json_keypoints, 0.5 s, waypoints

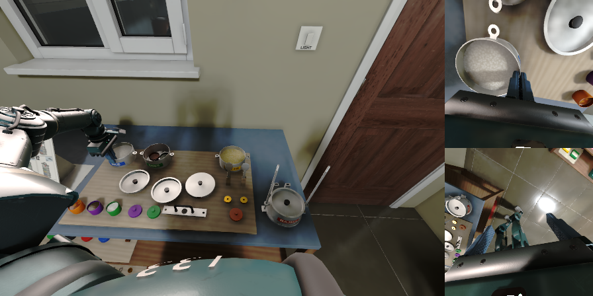R 281 -381 380, 0 1 -100, -48 -88 -1, 110. L 403 666 61, 0 0 -100, -94 -34 0, 4. Base. Head 23 43. Camera 106 32 614, 67 29 -68, 39 -92 0
{"right": {"points": [280.8, -381.5, 499.7, 311.8, -323.6, 380.1, 249.4, -437.6, 379.3]}, "left": {"points": [403.3, 665.1, 180.9, 392.0, 661.5, 60.9, 414.1, 669.6, 60.9]}, "base": [0.0, 0.0, 0.000], "head": [0.401, 0.750]}

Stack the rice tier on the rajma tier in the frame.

{"left": {"points": [403.4, 664.0, 372.2, 393.8, 661.0, 252.2, 412.8, 668.0, 252.2]}, "head": [0.398, 0.749]}
